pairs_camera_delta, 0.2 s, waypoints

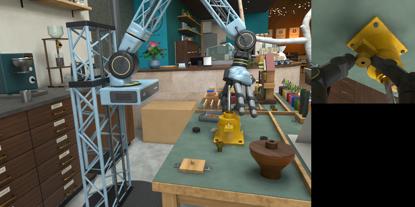R 309 21 965, -21 98 5, 39 13 -91, 25, tips 0 -25 175, 30 103 173, 0 23 178, -30 100 175. Camera 349, -6 -98 -21

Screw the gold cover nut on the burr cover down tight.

position x=+0 y=-1 z=+1 rotation rx=-2.9 ry=-41.8 rz=-8.9 grip=+9 thumb thumb_x=+0 thumb_y=-4 thumb_z=+0 index index_x=+0 index_y=+4 index_z=-3 middle middle_x=+0 middle_y=+5 middle_z=+0 ring ring_x=+0 ring_y=+5 ring_z=-3
